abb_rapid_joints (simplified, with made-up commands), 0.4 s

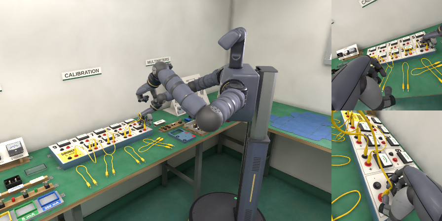R joints 54 40 -71 96 39 -52 62, 596 -108 68, 1 27 -96, 100 9 4, 6, tips 18 31 106, 18 62 108, 7 43 71, -10 41 61, -21 39 55. L joints 93 71 -66 116 97 -75 29, 475 246 371, -8 -19 -98, -93 37 0, 13, tips 17 -27 106, 17 -67 107, 7 -43 74, -10 -40 66, -21 -39 60. Torso joints 720. Base. Camera 227 1313 776, 14 -92 -37, -99 -15 0
T_ROB_R: MoveAbsJ [54.3,39.6,-71.2,96.5,38.9,-52.2,61.5], v10, fine, tool0;
T_ROB_R: g_MoveTo 6.3;
T_ROB_R: Set_thumb [18.1,31.3,105.9];
T_ROB_R: Set_index [17.8,62.1,107.7];
T_ROB_R: Set_middle [6.6,43.1,70.9];
T_ROB_R: Set_ring [-10.3,41.1,61.2];
T_ROB_R: Set_little [-21.5,39.0,55.5];
T_ROB_L: MoveAbsJ [92.8,71.3,-66.3,115.8,96.6,-75.2,29.1], v10, fine, tool0;
T_ROB_L: g_MoveTo 13.2;
T_ROB_L: Set_thumb [17.2,-27.0,106.1];
T_ROB_L: Set_index [17.3,-67.0,107.4];
T_ROB_L: Set_middle [6.6,-43.4,74.1];
T_ROB_L: Set_ring [-9.8,-40.0,65.8];
T_ROB_L: Set_little [-21.5,-38.7,59.5];
Set_torso [719.5];
Set_base [0.0,0.0,0.0];

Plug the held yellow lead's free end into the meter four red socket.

T_ROB_R: MoveAbsJ [56.9,39.2,-71.2,96.8,42.0,-56.6,60.0], v40, fine, tool0;
T_ROB_R: g_MoveTo 6.6;
T_ROB_R: Set_thumb [18.1,31.4,105.9];
T_ROB_R: Set_index [18.2,61.5,107.1];
T_ROB_R: Set_middle [6.6,43.9,73.8];
T_ROB_R: Set_ring [-10.3,41.0,64.6];
T_ROB_R: Set_little [-20.8,38.9,58.6];
T_ROB_L: g_MoveTo 13.7;
T_ROB_L: Set_thumb [17.6,-26.6,106.4];
T_ROB_L: Set_index [17.1,-67.4,107.5];
T_ROB_L: Set_middle [6.6,-43.5,73.8];
T_ROB_L: Set_ring [-9.9,-39.9,65.8];
T_ROB_L: Set_little [-20.9,-38.9,59.1];
